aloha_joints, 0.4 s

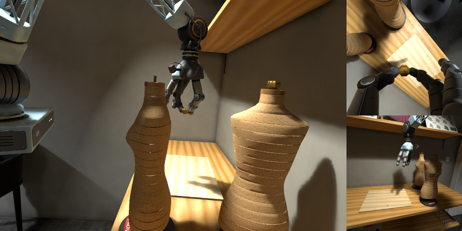R joints 40 24 37 106 -17 57 -105, 661 -108 357, 0 0 -100, -34 94 0, 21, tips 0 -24 175, 30 95 176, 0 21 178, -30 96 176. Torso joints 529. Camera 329 -735 449, 40 90 -17, 92 -40 7
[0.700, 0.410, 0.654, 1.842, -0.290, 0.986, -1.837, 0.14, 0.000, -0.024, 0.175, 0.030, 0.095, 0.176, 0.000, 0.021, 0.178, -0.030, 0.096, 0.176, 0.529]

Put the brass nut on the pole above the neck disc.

[0.862, 0.232, 0.701, 1.872, -0.169, 1.103, -2.089, 0.05, 0.000, -0.006, 0.169, 0.030, 0.095, 0.177, 0.000, -0.006, 0.166, -0.030, 0.096, 0.175, 0.529]
